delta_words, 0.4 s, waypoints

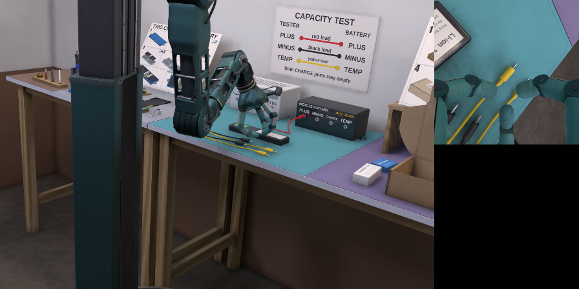R 177 465 1474, 36 85 -39, -35 -26 -90, 26, tips 0 -22 136, 19 11 137, -19 11 136. Base. Camera 512, 2 32 95, 100 -7 0

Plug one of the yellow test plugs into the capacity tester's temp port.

R right 16 down 28 near 14 tipaway 0 close 5t500502499i496498499m503498499 B500500500
